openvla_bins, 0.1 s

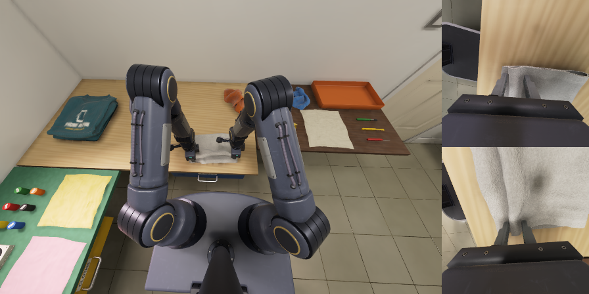R 77 44 856, 0 47 88, 4 -88 47, 27. L -157 55 849, -1 48 88, -13 -87 47, 36. Base. Head 3 60. Camera 1544, 0 -49 -87

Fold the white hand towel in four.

127 128 127 128 128 128 85 128 128 128 128 128 128 84 128 128 128 128 128
